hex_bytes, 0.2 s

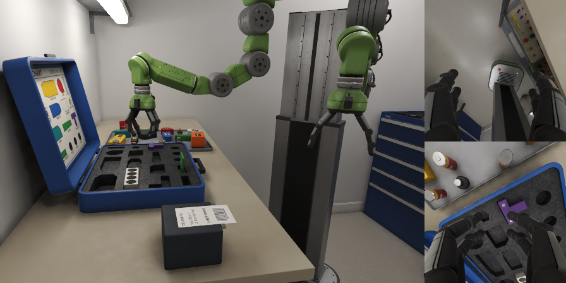R -258 264 1093, 0 100 -1, 97 0 -24, 42, tips 18 -29 147, 18 29 146, -18 29 146, -18 -29 146. L 348 199 745, 0 100 0, -91 0 41, 126, tips 18 74 147, 18 -74 147, -18 -74 147, -18 74 147. Base. Camera 1225, 1 26 97, 100 -3 0

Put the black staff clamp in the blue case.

ADF6EA8097F880392AAB38008008008008008008008008008008008008008047FF800800800000800800800800800800800800800800800800800800800
